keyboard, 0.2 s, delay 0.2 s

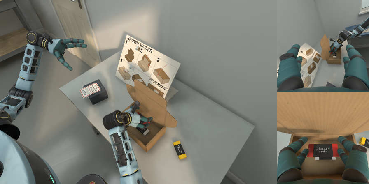R -16 740 442, 50 71 50, 71 0 -70, 75, tips 19 -46 131, 19 46 131, -19 48 131, -19 -47 131. L -314 471 618, 90 15 -41, -43 33 -84, 112, tips 19 66 131, 19 -66 131, -19 -66 131, -19 66 131. Base. Camera 852, -4 77 63, 100 5 0

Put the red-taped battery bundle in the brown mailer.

R> a1 f19 s1 z8 thumb 0 -6 0 index 0 7 0 middle 0 5 4 ring 0 -5 3
